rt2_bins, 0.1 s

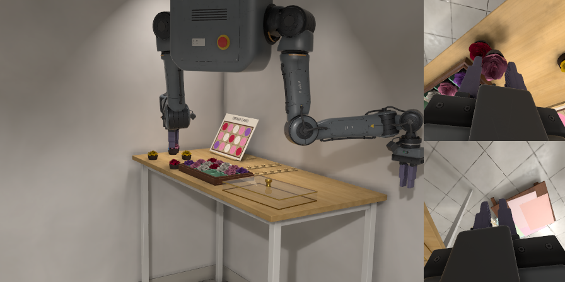R 200 -590 886, 0 0 -100, -28 -96 0, 16. L 365 464 888, 1 1 -100, 95 30 1, 40. Base. Camera -1572 -919 1299, 84 51 -16, 52 -85 1

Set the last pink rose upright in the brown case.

0 128 128 128 128 128 128 212 121 111 128 128 128 128 153 128 128 128
